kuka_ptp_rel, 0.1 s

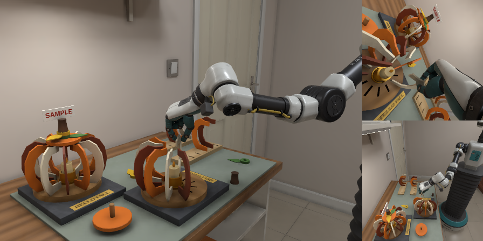R joints 50 -3 52 -41 -76 30, 652 -317 161, -12 -34 -93, 84 -54 9, 2, tips 15 34 124, 16 59 125, 6 44 66, -10 41 59, -21 41 53. Torso joints 449. Base. Camera 929 436 422, -34 -91 -25, -94 35 1

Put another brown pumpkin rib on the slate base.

GRIP(6.6)
SET_middle({middle_x 0.0, middle_y 1.8, middle_z 3.5})
SET_little({little_x 0.9, little_y -2.3, little_z 1.2})
